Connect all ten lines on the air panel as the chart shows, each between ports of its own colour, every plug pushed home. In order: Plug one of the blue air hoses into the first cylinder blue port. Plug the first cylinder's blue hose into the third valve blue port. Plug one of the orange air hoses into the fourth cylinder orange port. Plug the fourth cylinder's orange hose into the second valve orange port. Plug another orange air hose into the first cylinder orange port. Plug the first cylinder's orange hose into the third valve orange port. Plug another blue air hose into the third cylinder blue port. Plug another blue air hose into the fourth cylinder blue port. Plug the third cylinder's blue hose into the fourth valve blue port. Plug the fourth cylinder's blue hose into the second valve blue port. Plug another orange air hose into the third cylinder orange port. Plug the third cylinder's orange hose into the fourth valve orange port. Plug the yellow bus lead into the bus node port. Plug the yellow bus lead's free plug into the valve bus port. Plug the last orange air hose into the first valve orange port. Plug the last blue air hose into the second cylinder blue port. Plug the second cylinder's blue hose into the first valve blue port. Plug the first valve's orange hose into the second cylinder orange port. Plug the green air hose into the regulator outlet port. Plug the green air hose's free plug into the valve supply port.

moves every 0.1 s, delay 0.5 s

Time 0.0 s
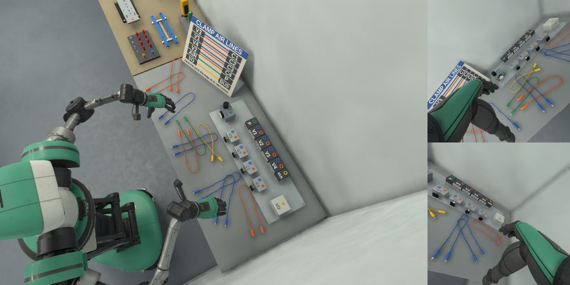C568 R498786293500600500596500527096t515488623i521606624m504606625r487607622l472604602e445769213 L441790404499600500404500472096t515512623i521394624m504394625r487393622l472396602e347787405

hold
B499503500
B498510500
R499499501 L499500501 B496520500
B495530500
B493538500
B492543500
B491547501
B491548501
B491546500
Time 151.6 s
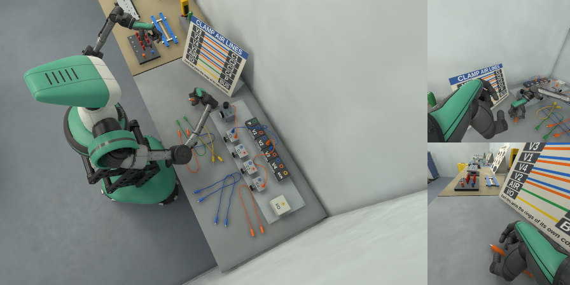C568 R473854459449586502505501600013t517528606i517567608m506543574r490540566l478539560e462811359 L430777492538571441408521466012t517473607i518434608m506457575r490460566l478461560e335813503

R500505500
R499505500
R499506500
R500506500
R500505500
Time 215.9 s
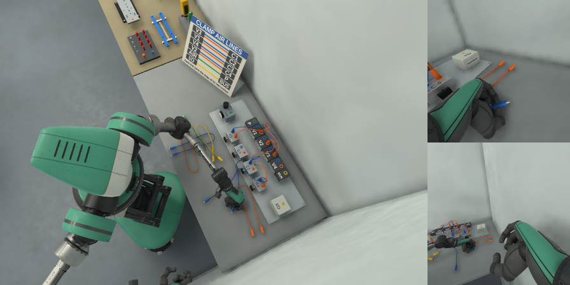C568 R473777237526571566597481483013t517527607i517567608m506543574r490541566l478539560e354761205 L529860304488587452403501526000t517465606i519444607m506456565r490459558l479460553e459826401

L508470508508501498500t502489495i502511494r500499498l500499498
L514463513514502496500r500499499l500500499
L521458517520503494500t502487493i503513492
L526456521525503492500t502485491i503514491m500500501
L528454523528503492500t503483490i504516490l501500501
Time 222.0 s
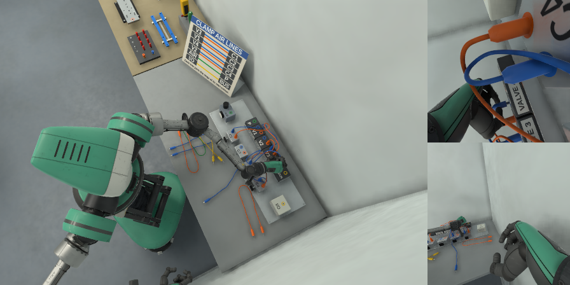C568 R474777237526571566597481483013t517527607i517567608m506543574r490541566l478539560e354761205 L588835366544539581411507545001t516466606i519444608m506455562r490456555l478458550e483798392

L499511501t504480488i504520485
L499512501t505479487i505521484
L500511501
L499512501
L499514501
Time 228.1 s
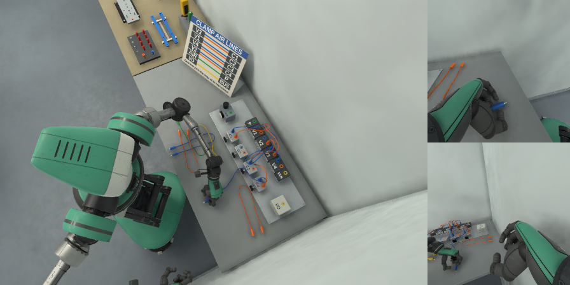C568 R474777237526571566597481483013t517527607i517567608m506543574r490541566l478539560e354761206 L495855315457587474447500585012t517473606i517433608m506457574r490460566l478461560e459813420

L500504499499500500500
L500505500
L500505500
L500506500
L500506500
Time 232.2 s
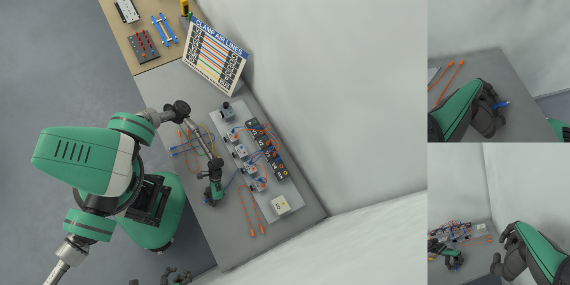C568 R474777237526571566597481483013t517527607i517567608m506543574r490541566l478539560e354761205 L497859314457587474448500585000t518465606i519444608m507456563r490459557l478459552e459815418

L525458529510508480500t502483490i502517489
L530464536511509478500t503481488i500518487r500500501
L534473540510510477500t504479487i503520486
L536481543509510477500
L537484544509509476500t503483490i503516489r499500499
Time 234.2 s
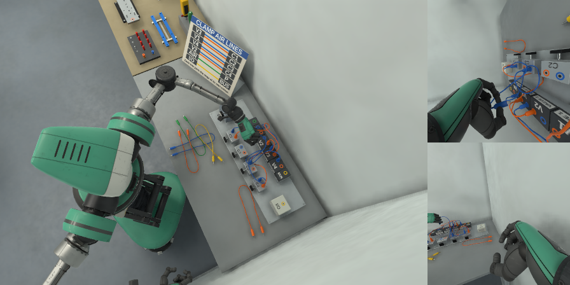C568 R473777237526571566597481483013t517527607i517567608m506543574r490541566l478539560e354761206 L560814386582557499501500600001t518466607i524444609m507455562r490457556l478458551e446779443

L506511498501500499500
L503505499
L501502500
hold
hold
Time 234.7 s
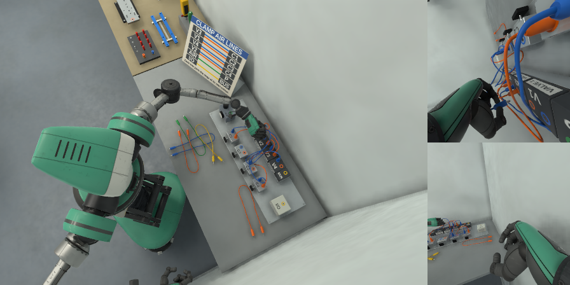C568 R474777237526571566597481483013t517527607i517567608m506543574r490541566l478539560e354761206 L572827395591540494507500600001t518465606i519444608m507455562r490457556l478458551e449797437

hold
L500498500
L500495500
L500493500
L499492500
L499493500
L500494501
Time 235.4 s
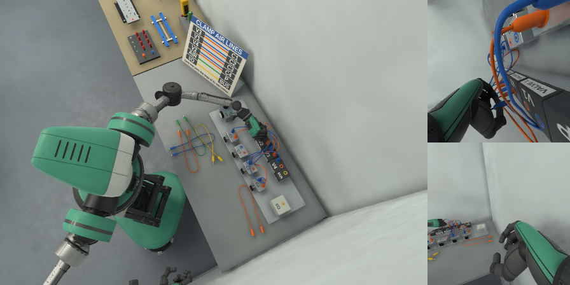C568 R474777237526571566597481483013t517527607i517567608m506543574r490541566l478539560e354761206 L573829395592540494507499600001t518465606i519444608m507455562r490457556l478458551e451800435

hold
hold
hold
L500501500
L500503500499500499500
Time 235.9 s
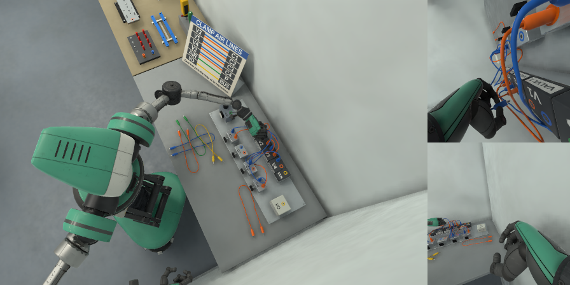C568 R474777237526571566597481483013t517527607i517567608m506543574r490541566l478539560e354761205 L573826395592540494507499600001t518465606i519444608m507455562r490457556l478458551e450799436

L500504499
L501505500500500498500
L501505500
L500505500500500498500
L500504499
L500505499500501498500
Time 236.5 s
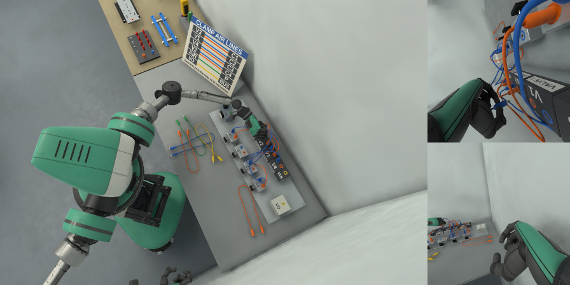C568 R474777237526571566597481483013t517527607i517567608m506543574r490541566l478539560e354761205 L573826395592539494507500600001t518465606i519444608m507455562r490457556l478458551e450799436

L501505500
L501505500500500499500
L500505500
L500505500
L500505500
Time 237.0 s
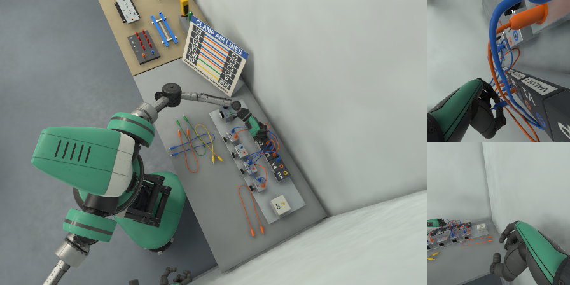C568 R474777237526571566597481483013t517527607i517567608m506543574r490541566l478539560e354761205 L574828395593536494507499600001t519465606i519444608m507455562r490457556l478458551e450802435

L500504500
L500505500
L500504500
L500504500
L500504500
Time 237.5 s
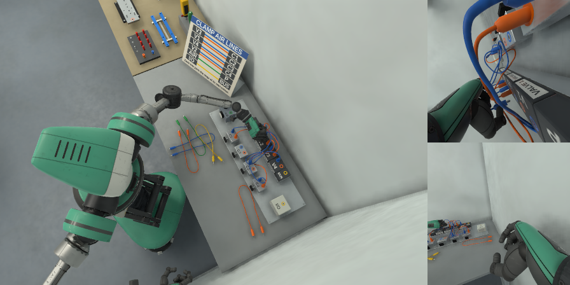C568 R474777237526571566597481483013t517527607i517567608m506543574r490541566l478539560e354761205 L574831395593535493507499600001t519465606i519444608m507455562r490457556l478458551e450804433

L500505500
L500505500t501486493i503514492e500500499
L499505500
L500506500t501485492i503515491
L500507500500500500500t502483490i504517489
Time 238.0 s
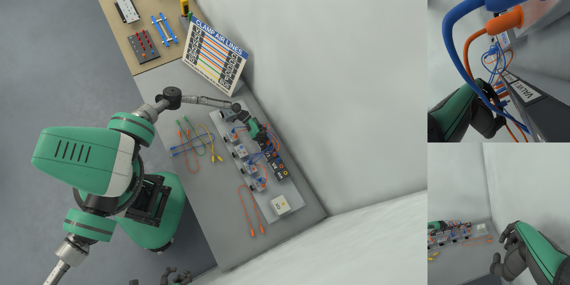C568 R474777237526571566597481483013t517527607i517567608m506543574r490541566l478539560e354761206 L574834395594535493507499600001t519465606i519444608m507455562r490457556l478458551e450806432

L500508500t502481489i504519487
L500509501t503479487i505520485
L500510501t503478486i505521484
L500511501i505521485
L501512501
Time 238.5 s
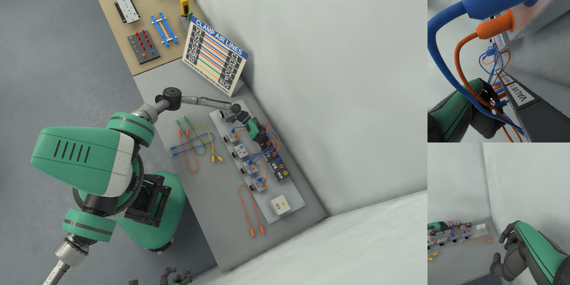C568 R473777237526571566597481483013t517527607i517567608m506543574r490541566l478539560e354761205 L574836395594535493507499600001t518465606i519444608m507455562r490457556l478458551e450806432

L501511501
L501512500
L501514500
L502502501500500500500
L501501501
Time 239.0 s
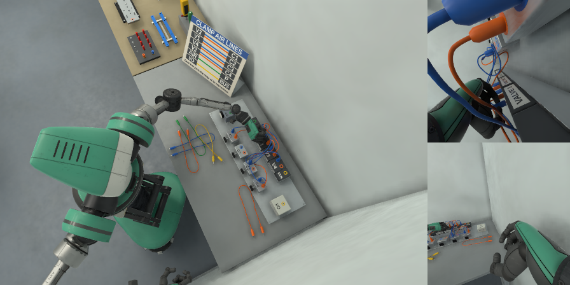C568 R473777236526571566597481483013t517527607i517567608m506543574r490541566l478539560e354761205 L574837395594534493507499600000t516465606i518444608m507455562r490457556l478458551e450808431

hold
hold
hold
hold
Lt504479487
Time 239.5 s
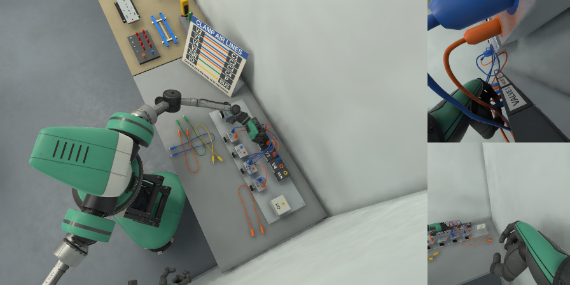C568 R473777236526571566597480483013t517527607i517567608m506543574r490541566l478539560e354761205 L574838395594534493507500600000t515464606i518444608m507455562r490457556l478458551e450808430

Lt503485491i503515489m500501503r500501502l500501501
L501502500501500501500t502497498i501501497m500501506r501503504l501501503
Lt501507500i499491499m500502508r500502508l501503506
Lt500508501i498490500m500500506r500501505l501502507
Lt501509502i498490500m500500506
Lt500504501i499496500r500500502
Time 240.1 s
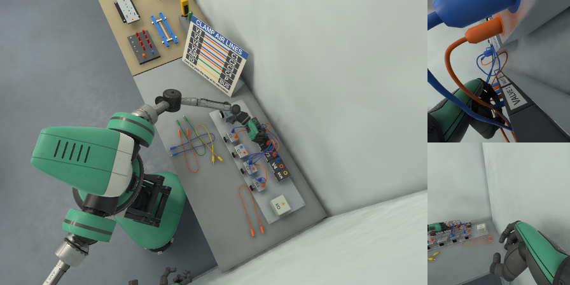C568 R473777237526571566597481483013t517527607i517567608m506543574r490541566l478539560e354761205 L574838395594534493507500600000t516464606i518444608m507455563r490457556l478458551e450808431

Lt500501500i500500501
Li500501501r500500502
L499497500i500501500
L498494500r500500501
L495489501
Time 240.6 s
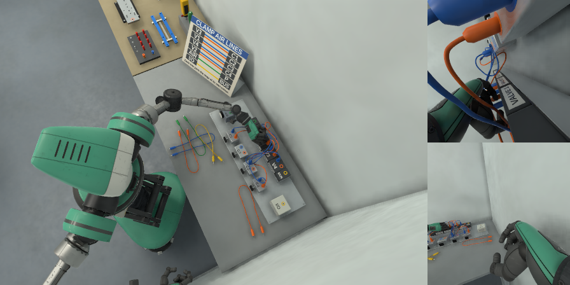C568 R474777237526571566597481483013t517527607i517567608m506543574r490541566l478539560e354761206 L574838395594535494507499600014t517473607i517432607m507456573r490459563l479461559e450808431

L491484501
L484478501
L479474500500499501500
L478470493500496504500e486456525
L480468485500494508500
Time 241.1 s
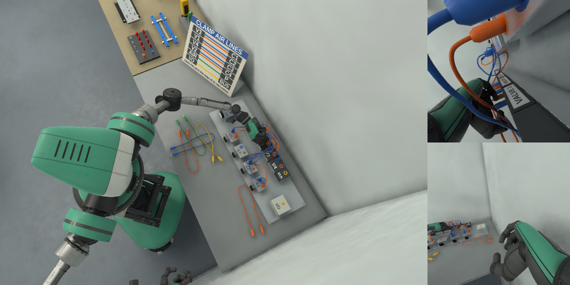C568 R474777237526571566597481483013t517527607i517567608m506543574r490541566l478539560e354761205 L573837395594535494507499600013t517473606i517433608m507456574r490460566l479461559e450807431

L487474479499492510500
L494481478499492510500
L498484479499492509500
L499485478499492510500
L499487470498489513500
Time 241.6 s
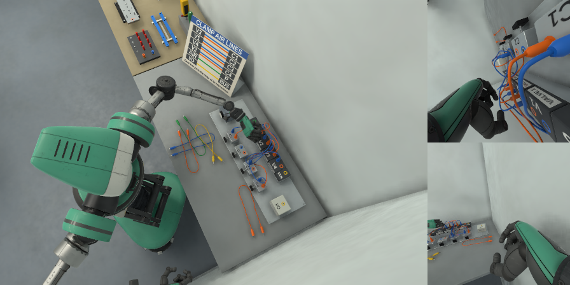C568 R474777237526571566597481483013t517527607i517567608m506543574r490541566l478539560e354761205 L565823393592538497503499600013t517473606i517433608m507456574r490460566l479461559e443795441

L501487460497485516500
L503489452496481518500
L504492446495480519500
L504496442493479520500
L504497440491479520500
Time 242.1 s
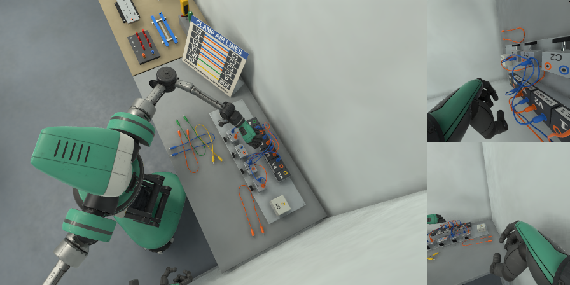C568 R474777237526571566597481483013t517527607i517567608m506543574r490541566l478539560e354761205 L562815382584554510489499599013t517473606i517433608m507456574r490460566l479461559e447780443

L503497440489479519500
L502497441488479518500
L502499441487479518500
L502500442486480516500
L502503443484480515500
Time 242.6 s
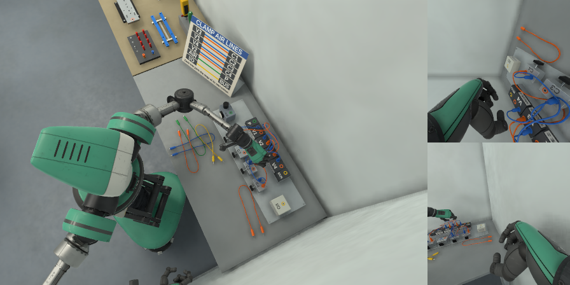C568 R474777237526571566597481483013t517527607i517567608m506543574r490541566l478539560e354761205 L562812356554580527456500590013t517473606i517433608m507456574r490460566l479461559e467796424

L502508445483480514500
L502516449482480512500
L502525453480479511500
L501534458479479510500
L501540461479479508500
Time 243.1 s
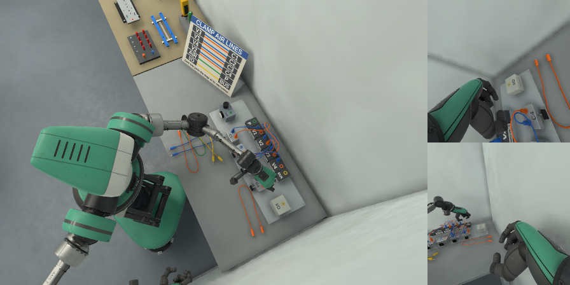C568 R474777237526571566597481483013t517527607i517567608m506543574r490541566l478539560e354761206 L562812325517597519426500567013t517473606i517433608m507456574r490460566l479461559e483797392

L501544464479480506500
L500545465478480504500
L499545469480482503500e485524488
L499544475483485502500
L500540483488489501500
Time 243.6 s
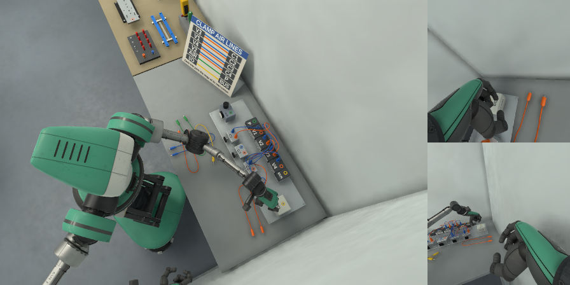C568 R474777237526571566597481483013t517527607i517567608m506543574r490541566l478539560e354761205 L562824299494599487407499535013t517473606i517433608m507456574r490460566l479461559e484799371

L499534490493493500500
L499526496496497500500
L500517500
L500510501
hold
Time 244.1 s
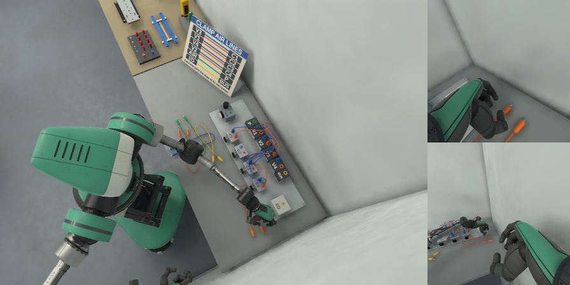C568 R474777237526571566597481483013t517527607i517567608m506543574r490541566l478539560e354761205 L562846281497589454400499505013t517473606i517433608m507456574r490460566l479461559e477810362

hold
hold
L501500500
L503500500500499500500
L504501499
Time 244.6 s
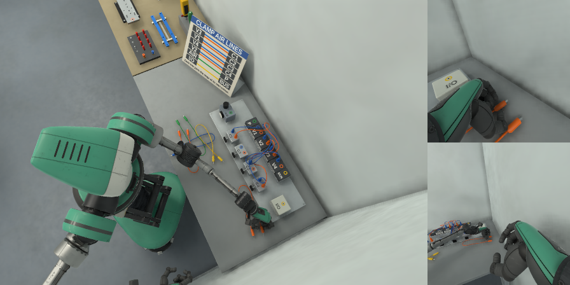C568 R474777237526571566597481483013t517527607i517567608m506543574r490541566l478539560e354761205 L562856279499587450400499501013t517473606i517433608m507456574r490460566l479461559e474814360

L502503500
L500504500500500499500
L500505501
L500506500
L500506500
L500506500
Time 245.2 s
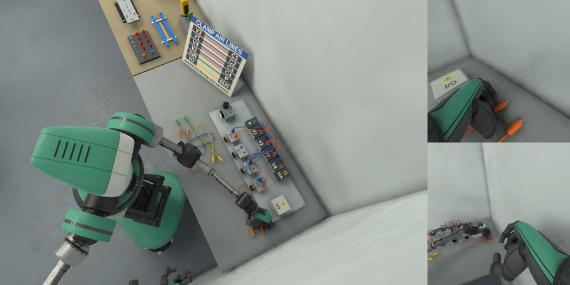C568 R474777237526571566597481483013t517527607i517567608m506543574r490541566l478539560e354761205 L564856279499587450400499500013t517473606i517433608m507456574r490460566l479461559e474813359

L500505500
L500500500
hold
Lr500500501
hold
